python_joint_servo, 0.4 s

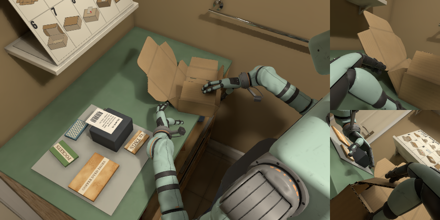R joints 5 28 -7 116 89 -57 -33, 434 -140 908, 39 45 -81, 43 69 58, 81, tips 13 -11 103, 18 89 104, 3 90 105. L joints 12 19 -22 104 64 -35 35, 472 38 892, 11 -87 -47, -97 0 -24, 79, tips 12 7 104, 18 -85 105, 3 -85 105. Torso joints 278. Base. Camera 23 495 1695, 47 -43 -77, -65 -76 3
right.servo_j([0.085, 0.481, -0.127, 2.023, 1.548, -0.998, -0.578])
right.gripper.move(0.081)
right.move_thumb(0.013, -0.011, 0.103)
right.move_index(0.018, 0.089, 0.104)
right.move_middle(0.003, 0.090, 0.105)
left.servo_j([0.209, 0.337, -0.380, 1.808, 1.120, -0.615, 0.614])
left.gripper.move(0.079)
left.move_thumb(0.012, 0.007, 0.104)
left.move_index(0.018, -0.085, 0.105)
left.move_middle(0.003, -0.085, 0.105)
torso.move(0.278)
base.move(0.000, 0.000, 0.000)

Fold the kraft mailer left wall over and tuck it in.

right.servo_j([0.085, 0.481, -0.128, 2.020, 1.546, -0.998, -0.577])
right.gripper.move(0.080)
right.move_middle(0.002, 0.088, 0.105)
left.servo_j([0.224, 0.245, -0.345, 1.606, 1.292, -0.487, 0.624])
left.move_thumb(0.012, 0.006, 0.104)
left.move_index(0.018, -0.085, 0.106)
